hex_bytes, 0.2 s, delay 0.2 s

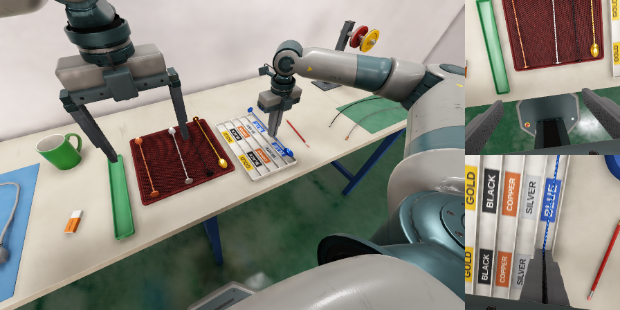R 144 471 525, 0 100 0, 89 0 45, 3. L -164 272 272, 0 100 0, 89 0 45, 128. Camera 517, 0 75 66, 100 0 0

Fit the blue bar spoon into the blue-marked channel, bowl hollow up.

7FF805859800800800FFF800800800800800800000
